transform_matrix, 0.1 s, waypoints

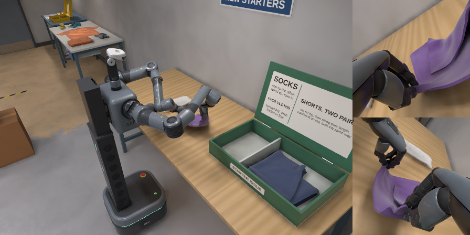R 500 -292 161, -1 1 -100, 20 98 1, 0, tips 15 35 123, 24 49 125, 6 47 125, -13 48 121. L 423 -144 88, 8 4 -100, -91 -41 -9, 0, tips 17 -46 120, 25 -59 125, 6 -57 124, -13 -51 121. Base. Camera -310 -1376 1076, 40 72 -56, 85 -52 -6
right matrix: -0.980 0.197 -0.007 0.500 0.197 0.980 0.007 -0.292 0.008 0.005 -1.000 0.161; gripper: 0.000; thumb: 0.015 0.035 0.123; index: 0.024 0.049 0.125; middle: 0.006 0.047 0.125; ring: -0.013 0.048 0.121
left matrix: 0.415 -0.906 0.081 0.423 -0.910 -0.413 0.040 -0.144 -0.003 -0.090 -0.996 0.088; gripper: 0.000; thumb: 0.017 -0.046 0.120; index: 0.025 -0.059 0.125; middle: 0.006 -0.057 0.124; ring: -0.013 -0.051 0.121
base: 0.000 0.000 0.000

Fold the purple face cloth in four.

right matrix: -0.976 0.217 -0.004 0.501 0.217 0.976 0.009 -0.291 0.006 0.008 -1.000 0.177; thumb: 0.023 0.074 0.102; index: 0.022 0.025 0.111; middle: 0.006 0.035 0.117
left matrix: 0.420 -0.904 0.085 0.432 -0.908 -0.417 0.045 -0.127 -0.006 -0.096 -0.995 0.114; thumb: 0.023 -0.075 0.103; index: 0.023 -0.035 0.113; middle: 0.006 -0.045 0.119; ring: -0.013 -0.052 0.121
